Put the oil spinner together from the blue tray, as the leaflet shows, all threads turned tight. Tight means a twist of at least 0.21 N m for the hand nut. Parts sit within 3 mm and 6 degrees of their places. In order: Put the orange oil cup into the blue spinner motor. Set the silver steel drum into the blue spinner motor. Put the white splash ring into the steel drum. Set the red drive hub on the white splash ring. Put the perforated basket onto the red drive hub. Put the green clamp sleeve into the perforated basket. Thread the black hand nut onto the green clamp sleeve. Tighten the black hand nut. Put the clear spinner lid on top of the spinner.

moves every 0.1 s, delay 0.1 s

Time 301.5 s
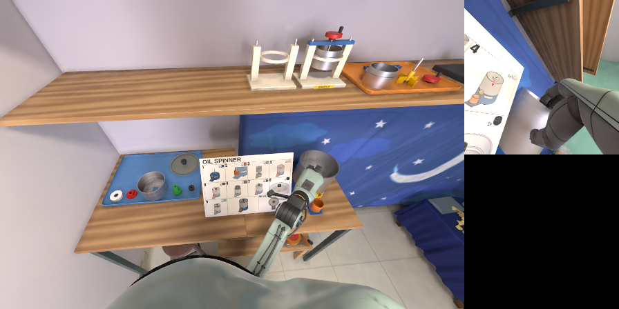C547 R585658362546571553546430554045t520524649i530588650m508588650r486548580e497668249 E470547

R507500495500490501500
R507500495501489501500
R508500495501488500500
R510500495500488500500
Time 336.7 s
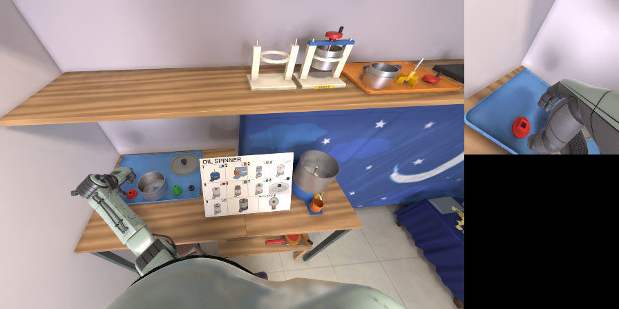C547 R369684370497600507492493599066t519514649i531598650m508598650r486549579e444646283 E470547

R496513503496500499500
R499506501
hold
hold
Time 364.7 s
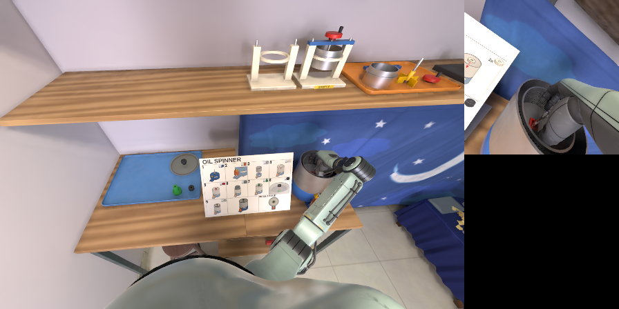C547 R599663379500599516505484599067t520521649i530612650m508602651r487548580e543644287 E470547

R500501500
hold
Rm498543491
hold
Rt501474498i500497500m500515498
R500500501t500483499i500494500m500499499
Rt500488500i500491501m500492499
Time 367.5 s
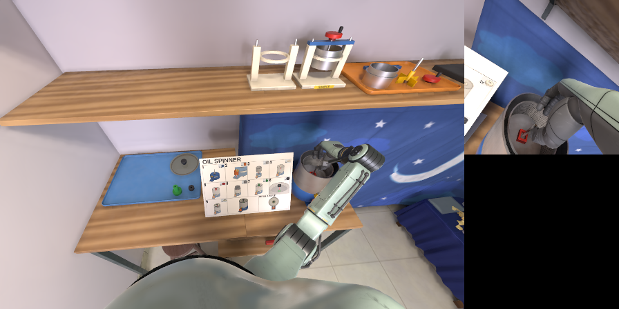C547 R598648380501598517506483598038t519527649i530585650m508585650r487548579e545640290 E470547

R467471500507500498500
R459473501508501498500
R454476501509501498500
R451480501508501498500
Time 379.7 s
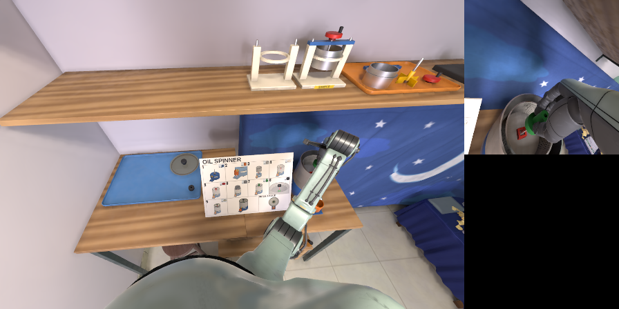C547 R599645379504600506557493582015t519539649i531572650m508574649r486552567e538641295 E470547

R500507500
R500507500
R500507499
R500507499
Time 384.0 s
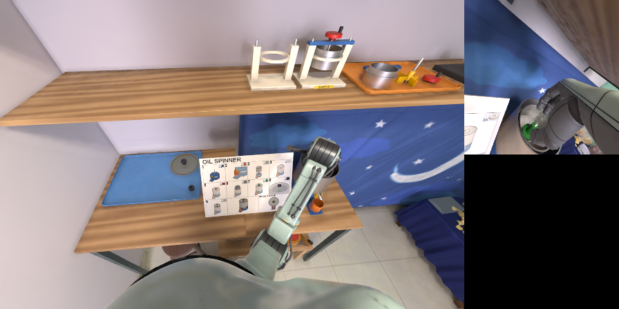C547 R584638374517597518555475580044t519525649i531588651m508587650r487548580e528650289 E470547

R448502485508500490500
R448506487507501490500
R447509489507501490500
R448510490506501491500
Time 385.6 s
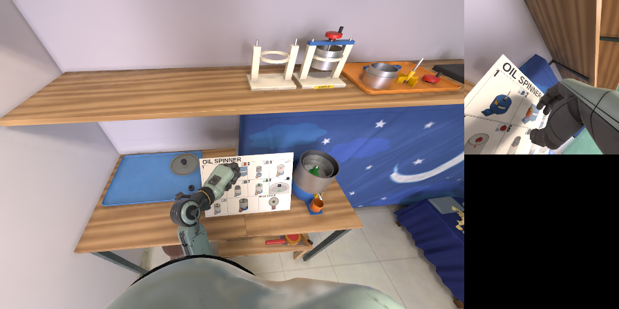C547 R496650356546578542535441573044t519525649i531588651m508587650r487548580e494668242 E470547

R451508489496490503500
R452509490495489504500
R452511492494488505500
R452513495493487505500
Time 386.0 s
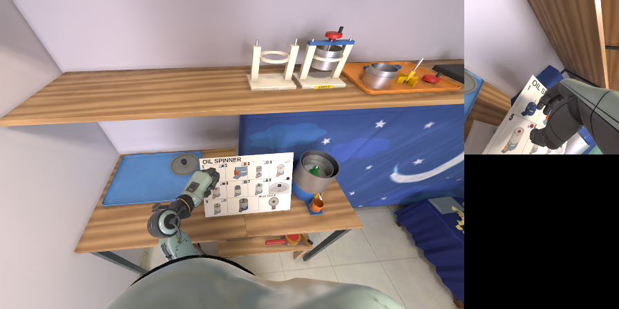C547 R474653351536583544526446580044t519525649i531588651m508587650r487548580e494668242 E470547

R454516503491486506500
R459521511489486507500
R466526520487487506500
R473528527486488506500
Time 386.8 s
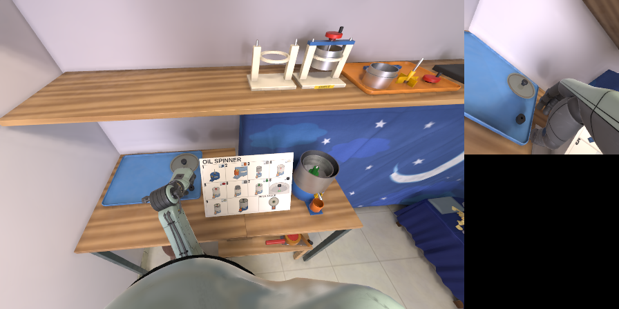C547 R446676366508598519500481598044t519525649i531588650m508587650r487548580e484666258 E470547

R498534530487494505500
R500530524490495504500
R501521516494496503500
R501512509497498502500
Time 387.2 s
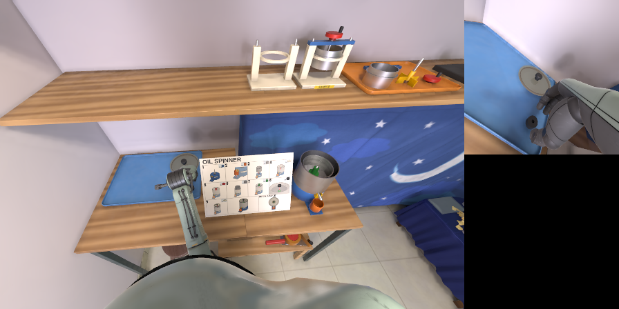C547 R445690377502600501492499600044t519525649i531588650m508587650r487548580e481663271 E470547

R501505505
hold
R501500500500500501500
hold
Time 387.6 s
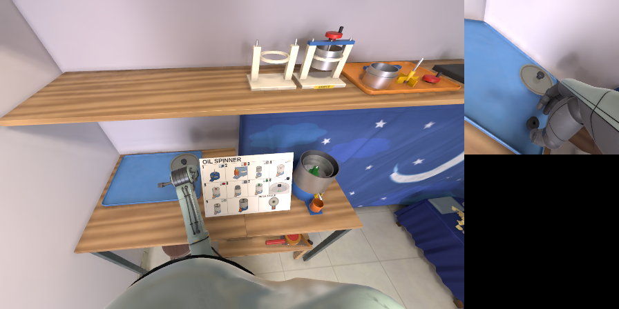C547 R445692379500600500491500600044t519525649i531588650m508587650r487548580e481663273 E470547

hold
hold
hold
R499504501
R499509501500500499500
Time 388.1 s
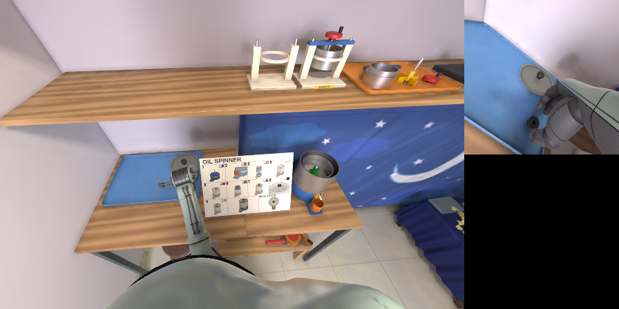C547 R445692379500600500491500600044t519525649i531588650m508587650r487548580e482663273 E470547

R499513500
R499515500
R500512500
R500508500
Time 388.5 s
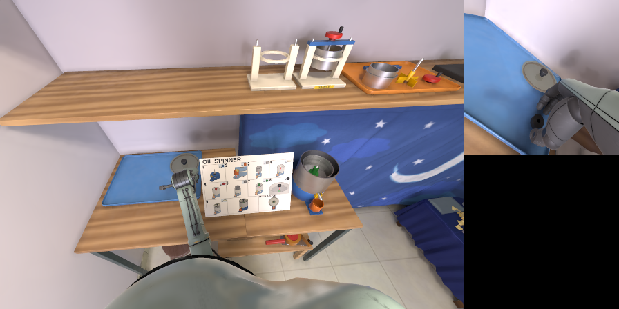C547 R445698379501600500491500600044t519525649i531588650m508587650r487548580e482663272 E470547

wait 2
R500500500
hold
Rt500503500i500496500m500497500
Rt500506500i500493500m500494500
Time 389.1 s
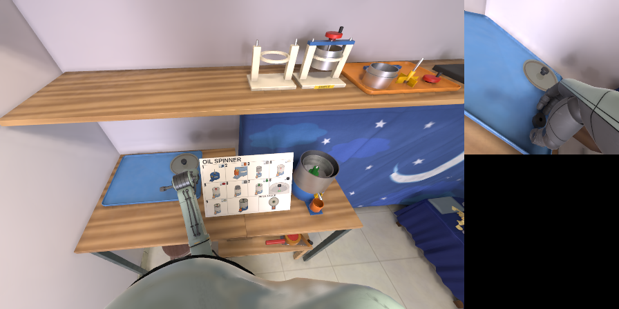C547 R445700379501600500491500600044t519525649i531588651m508587650r487548580e482663272 E470547

R500501500t500506500i500493500m500494500
Rt500505500i500493500m500494500
Rt500505500i500493500m500494500
Rt500505500i500493500m500494500
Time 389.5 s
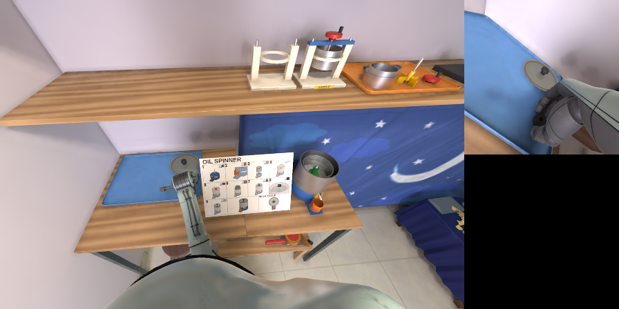C547 R445700379501600500491500600029t520531649i531579651m508580650r487548580e482663271 E470547

Rt500500499i500492499m500494499
Rt500504499i500497499m500498499
Rt501510497i499497498m500497498r500501497
Rt502517496i499496498m500496497r500500496
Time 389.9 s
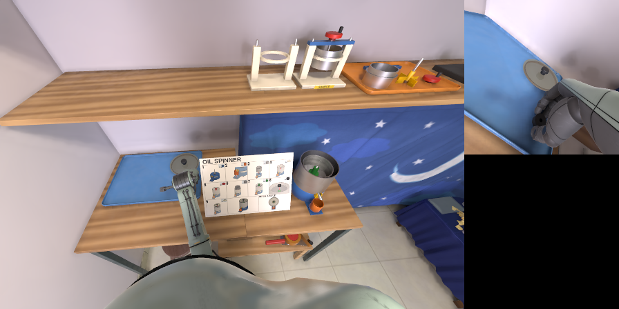C547 R445700379501600500491500600025t519531649i531574650m508576650r487548580e482663271 E470547

hold
Rt501513497i499494498m500494498r500500497
Ri499493498r500500497
R500499500r500500497
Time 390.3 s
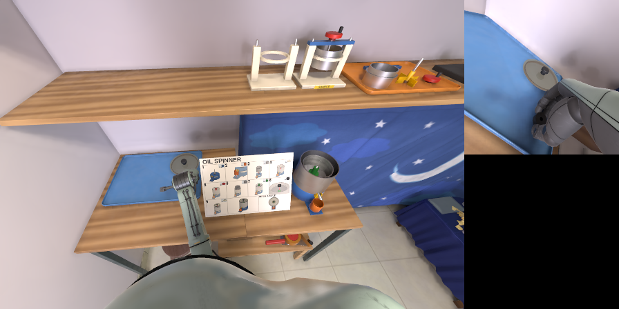C547 R445700379501600500491500600024t520533648i531575650m508577650r487549575e482663271 E470547

R500491500r500501497
R500482498500499500500r500501497
R499470490502496498500
R499461481503493497500r500501497
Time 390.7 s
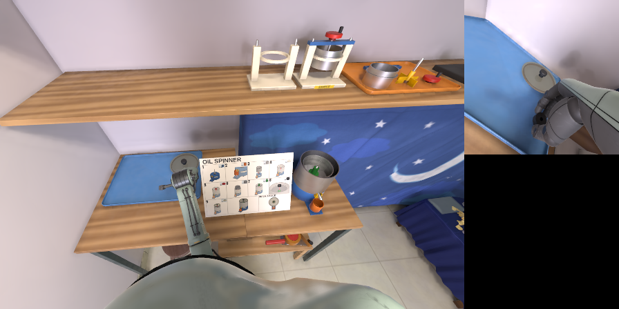C547 R445696378500600500490500600023t520533648i531575650m508577650r487549572e482663272 E470547

R501458472504489497500
R505460465504485498500
R509462463504483499500r500501498
R515463464504483501500
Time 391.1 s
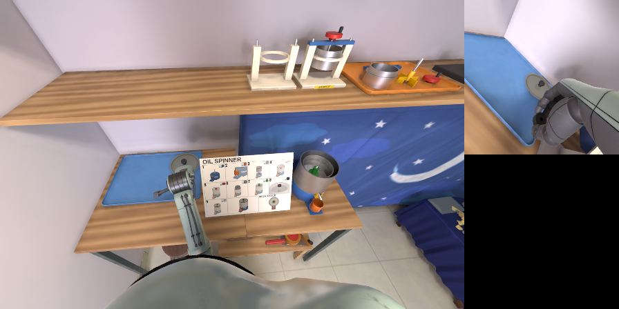C547 R446676365504600508471493596023t520533648i531575650m508577650r486550569e484665266 E470547

R522466467502482503500
R529469472501482504500
R534475481500485505500
R537481489500487505500
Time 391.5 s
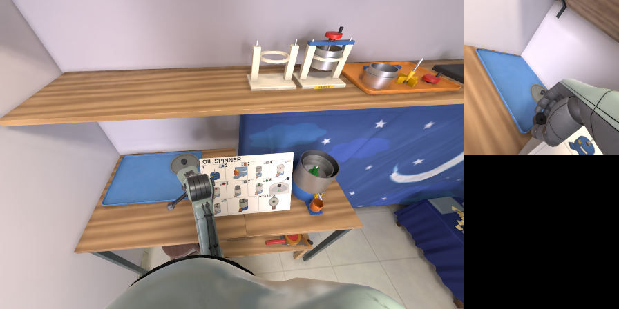C547 R456661352496599513448486584023t520533648i531575650m508577650r486551567e489667260 E470547

R541484495500490505500
R545487501501493504500
R548489505503495502500
R551490507505498500500
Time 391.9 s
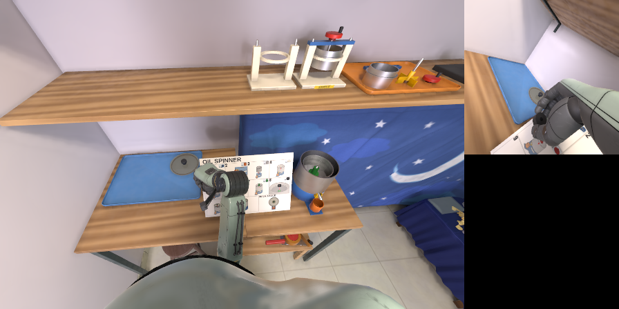C547 R474655351487598515438480576023t520533648i531575650m508577650r486551567e495666262 E470547

R552491508506501499500
R552491508506503498500
R552491509506505497500
R552491509506505496500
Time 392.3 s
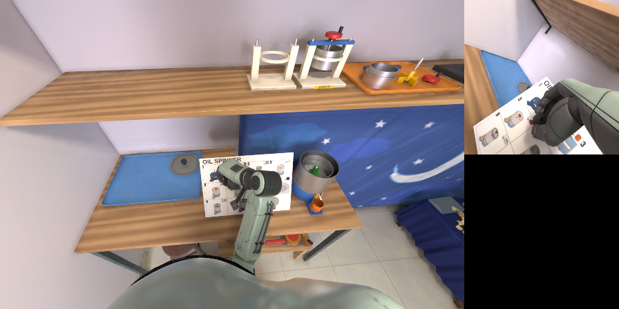C547 R494651354488597523439475575023t520533648i531575650m508577650r486551567e502665266 E470547

R552491509505505496500
R551491510504505496500
R551491510504505496500
R551491510503505496500
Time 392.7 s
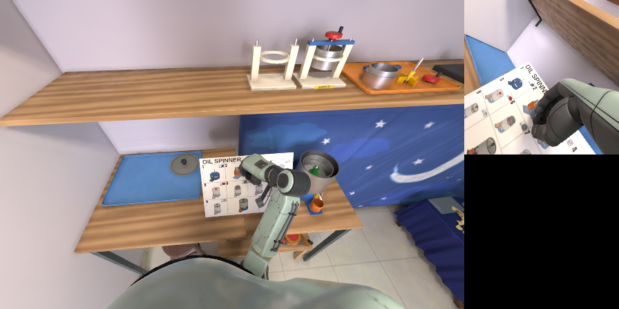C547 R520646359496595532443471577023t520533648i531575650m508577650r486551567e510663270 E470547

R551491510502505497500
R551491510501505497500
R551491510501504497500
R551491511500504497500
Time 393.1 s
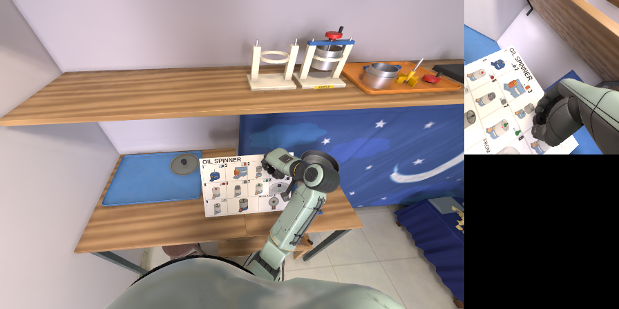C547 R543642363502594535448471580023t520533648i531575650m508577650r486551567e521658276 E470547

R552491511499503498500
R552492511498502498500
R552494512497502499500
R551497515495502499500
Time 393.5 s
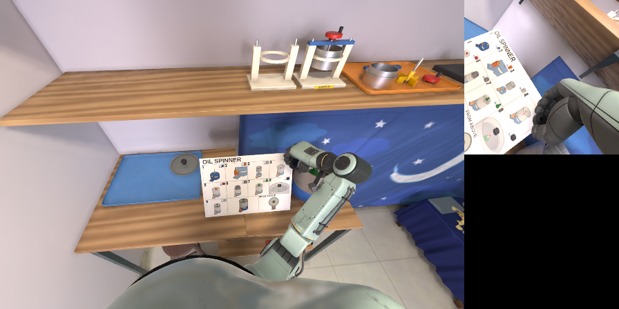C547 R567639368505594533450474582023t520533648i531575650m508577650r486551567e535650282 E470547

R548500516494501500500
R541505516492499500500
R535509516491498500500
R530511515491497500500
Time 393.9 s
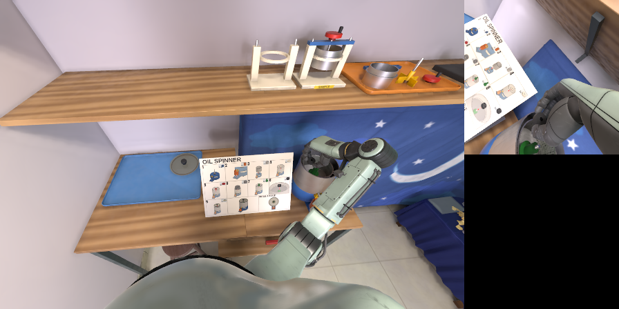C547 R587640374504597522449483585023t520533648i531575650m508577650r486551567e548637291 E470547

R523513512490496500500
R518514510489496500500
R514513509490496499500
R510511506492497499500
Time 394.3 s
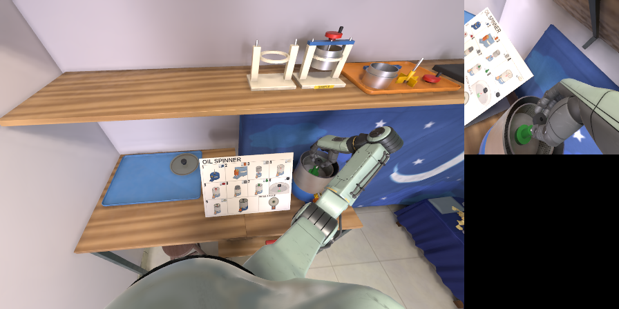C547 R597646378501600506445495583023t520533648i531575650m508577650r486551567e557623299 E470547

R505508503495498499500
R502504501498499499500
hold
hold
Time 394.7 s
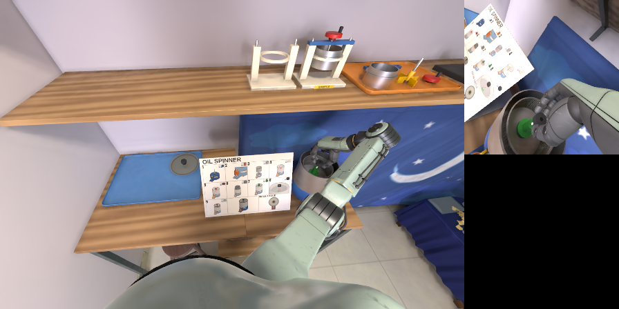C547 R600649379501600500442501582023t520533648i531575650m508577650r486551567e559616303 E470547

hold
hold
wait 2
R499502499500500501500
R499505499501500501500
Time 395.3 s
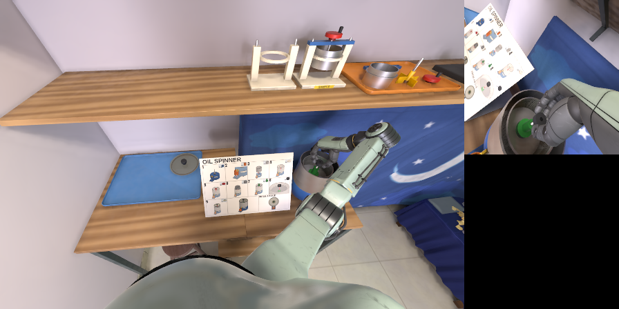C547 R600649379502600500442501582023t520533648i531575650m508577650r486551567e559616303 E470547

R500507499
R500508499
R500507499
R500506500
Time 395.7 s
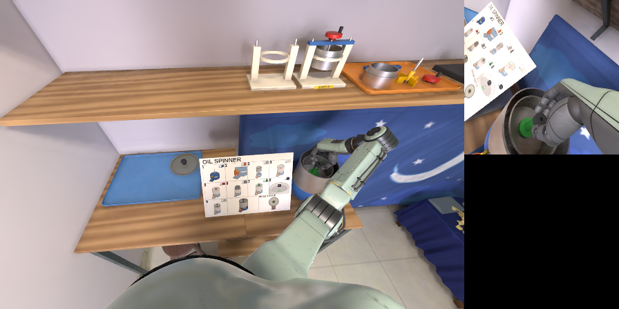C547 R599653379501600501442500582023t520533648i531575650m508577650r486551567e559618302 E470547

hold
hold
hold
R500500500499502500500
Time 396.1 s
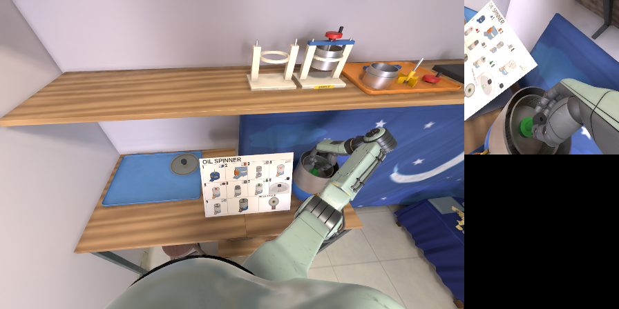C547 R600654379501600501442500582023t520533648i531575650m508577650r486551567e559618302 E470547

R501500500499506501500
R501501500499516501500
R500500500500526500500
R500500500500532500500
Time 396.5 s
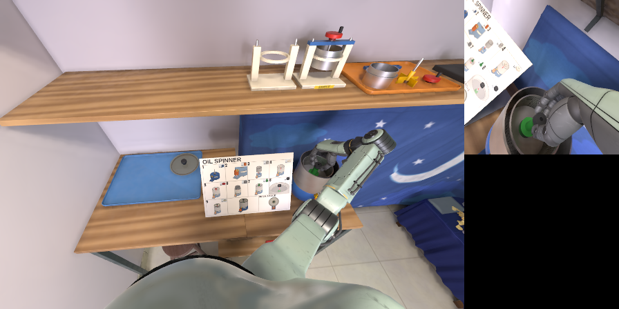C547 R600654379500600499457500590023t520533648i532575650m508577650r486551567e557621300 E470547

R500501500500537500500
R500501500500540499500t502513497m500493497r500501500
R500500500500541499500
R500501500500541500500
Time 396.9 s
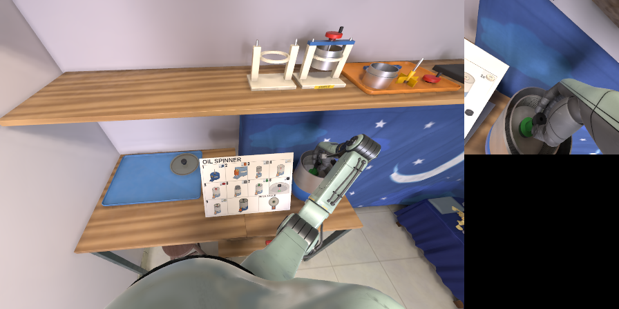C547 R600654379500600500514500599023t520534648i532575650m508577650r486552567e547635296 E470547

R500501500500540500500
R500500500499540499500
R499500500499541499500
R499500500500541500500
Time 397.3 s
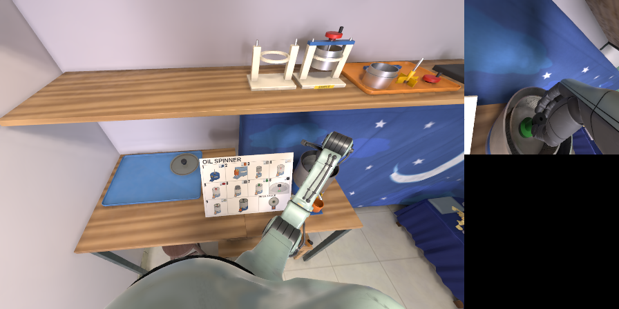C547 R600654380500600500563500578023t520533648i532575650m509577650r486552567e537641297 E470547

R500500500500541500500
R500500500499541500500
R500500500499540499500
R500500501499540499500
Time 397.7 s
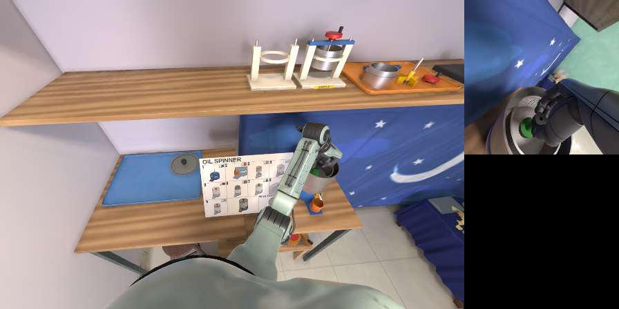C547 R600654380499600501598500518023t520534648i532575650m509577650r486552567e531638304 E470547

R500500500499541500500
R500500500499539500500
R500500500499535500500
R500500500500531500500
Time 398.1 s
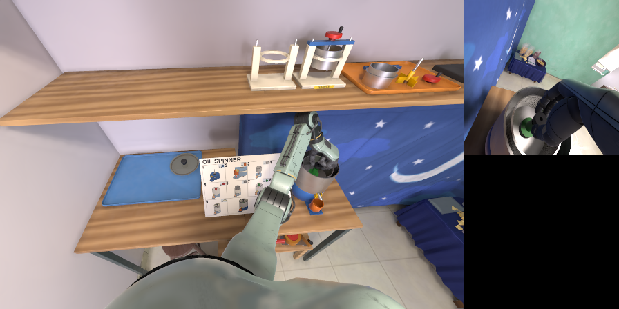C547 R600654380500600500591500459023t520534648i532575650m509577650r486552567e531627315 E470547

R499500500500520500500
R499500500499508500500
Rt501509498i498496499m499494498
hold
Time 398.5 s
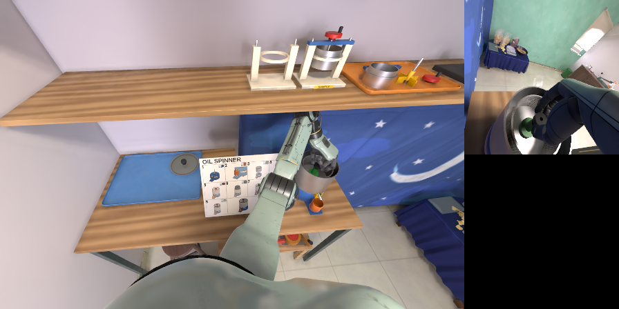C547 R600654380500600499578499437023t520534648i532575650m509577650r486552567e534617322 E470547

Rt501508498i499496499m499495498
Rt500504499i500498499m500498499
R499500500501499500500t499500500i501499500m501500500
R499500499501497500500t500499500i501500500m501501500
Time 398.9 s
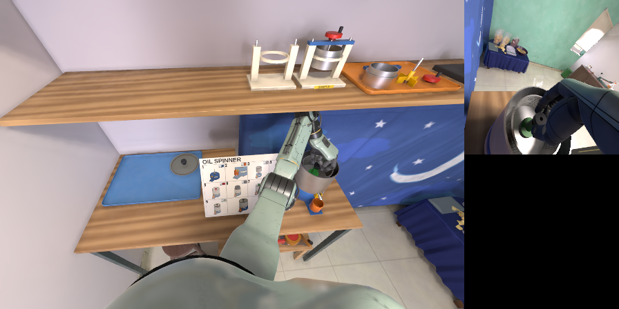C547 R600654380500600499578499438025t521533648i531576650m508578650r486552567e534617322 E470547

R500500499500495500500i500501500
R500500500500487500500t500499500m500501500
R500500500500476500500t500498500i499502500m500503500
R500500499500468500500t499495500i500506500m500506500r500499502
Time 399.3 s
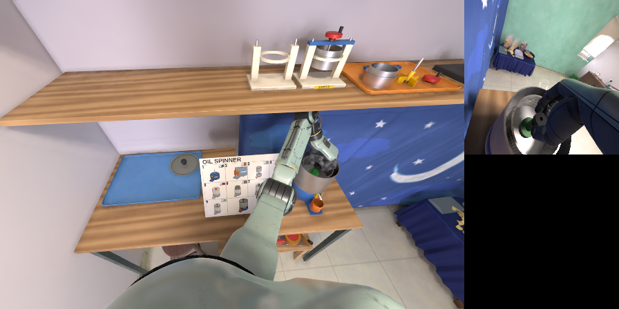C547 R600654380500600500587500451027t521532648i532578650m509579650r486552567e533621319 E470547

R499500499500463500500t499496500i500506500r500497507
R499500499500461500500t499498500m500503500r500497508
R500500500500460500500i499502500r500498508
R501500500500459501500r500499506
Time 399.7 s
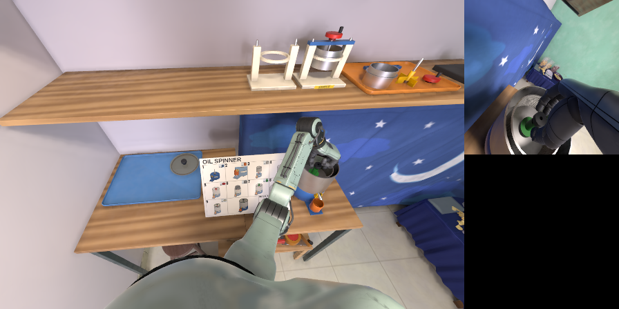C547 R599654380500600499600500506037t520528648i531584650m509585650r487549574e530634309 E470547

R501500499500459501500
R500500499501459500500r500500502
R500500500501459501500
R500500500501459501500
